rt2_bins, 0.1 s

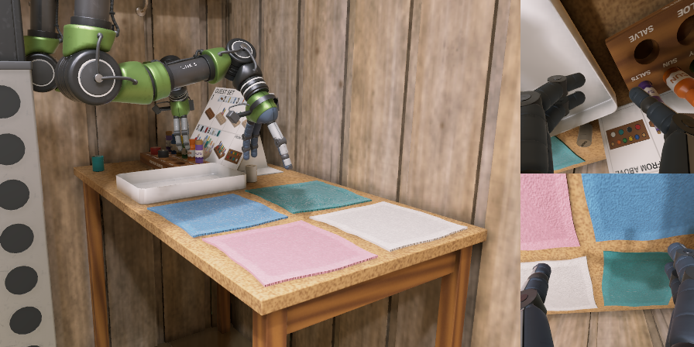R 399 -280 948, 17 0 -98, 0 100 0, 126, tips 0 -75 146, 12 74 147, -12 74 147. L 422 193 914, 11 -1 -99, 55 83 5, 49, tips 0 34 145, 12 -32 146, -12 -33 147. Base. Camera -261 -1185 1167, 56 80 -22, 82 -58 1

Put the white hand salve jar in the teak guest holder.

0 128 128 128 128 128 128 0 128 128 128 128 128 128 128 128 128 135 113 127 130 131 116 153 128 128 128 128 128 128 128 128 128 128 128 128
